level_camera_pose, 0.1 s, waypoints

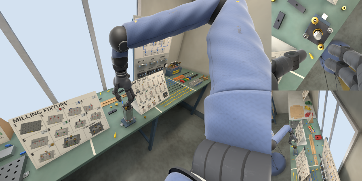R -77 386 446, 0 100 0, 90 0 -44, 38, tips 0 -31 176, 15 31 178, -15 27 177. Base. Camera 633, 0 56 83, 100 0 0
R481597362500600500590500456038t500500500i500500500m500500500 B500500500

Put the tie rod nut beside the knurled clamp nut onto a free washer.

R476595369500600500586500449041t500498500i500502500m500504500
